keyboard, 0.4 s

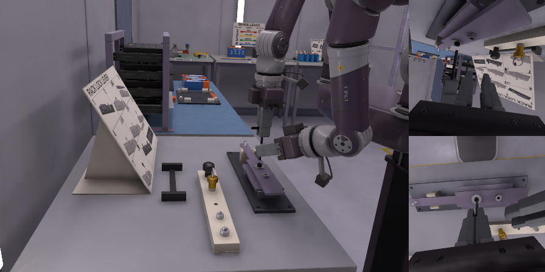R 168 268 874, 0 100 1, 22 0 -97, 6. L 162 290 797, -60 41 69, -76 -1 -65, 18. Base. Camera 419, 1 31 95, 100 -5 0

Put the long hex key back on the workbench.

R> a14 r36 s1 q14 l1 x5 L> r1 w1 j1
